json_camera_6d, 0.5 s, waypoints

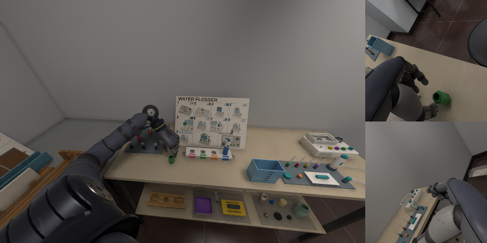R 550 299 60, -14 -40 91, 99 -11 10, 96, tips 15 -12 123, 21 106 124, 4 106 125, -13 107 122, -28 104 102. L -62 157 611, 4 77 63, -79 -36 49, 23, tips 15 -21 124, 15 -74 125, 6 -43 74, -10 -40 66, -21 -39 59. Base. Head 36 36. Camera 567, 0 -81 -59
{"right": {"position": [0.550, 0.299, 0.060], "rotation": [-0.062, -0.912, -0.406, 0.989, -0.111, 0.099], "gripper": 0.096, "thumb": [0.015, -0.012, 0.123], "index": [0.021, 0.106, 0.124], "middle": [0.004, 0.106, 0.125], "ring": [-0.013, 0.107, 0.122], "little": [-0.028, 0.104, 0.102]}, "left": {"position": [-0.062, 0.157, 0.611], "rotation": [-0.607, 0.522, -0.599, -0.793, -0.358, 0.492], "gripper": 0.023, "thumb": [0.015, -0.021, 0.124], "index": [0.015, -0.074, 0.125], "middle": [0.006, -0.043, 0.074], "ring": [-0.010, -0.040, 0.066], "little": [-0.021, -0.039, 0.059]}, "base": [0.000, 0.000, 0.000], "head": [0.621, 0.627]}

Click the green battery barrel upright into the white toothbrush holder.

{"right": {"position": [0.550, 0.299, 0.060], "rotation": [-0.062, -0.912, -0.406, 0.989, -0.111, 0.099], "gripper": 0.096, "thumb": [0.015, -0.012, 0.123], "index": [0.021, 0.106, 0.124], "middle": [0.004, 0.106, 0.125], "ring": [-0.013, 0.107, 0.122], "little": [-0.028, 0.104, 0.102]}, "left": {"position": [-0.061, 0.187, 0.636], "rotation": [-0.622, 0.466, -0.630, -0.783, -0.367, 0.502], "gripper": 0.023, "thumb": [0.015, -0.021, 0.124], "index": [0.015, -0.073, 0.125], "middle": [0.006, -0.043, 0.074], "ring": [-0.010, -0.040, 0.066], "little": [-0.021, -0.040, 0.059]}, "base": [0.000, 0.000, 0.000], "head": [0.620, 0.627]}
